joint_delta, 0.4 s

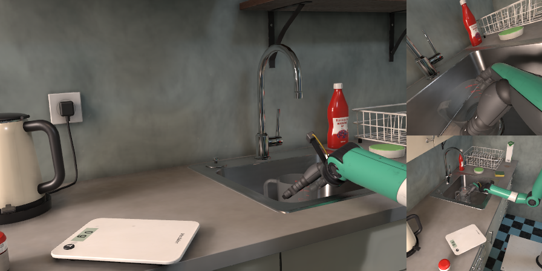R joints 6 2 92 -25 -37 94, 728 -88 860, 74 28 -61, 36 -93 1, 111, tips 21 -7 153, 30 127 154, 6 121 155. Camera -212 644 1213, 90 -41 -16, -42 -90 -5

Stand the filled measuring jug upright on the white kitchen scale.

R498498544521460475485t502529503i499478504m500491501
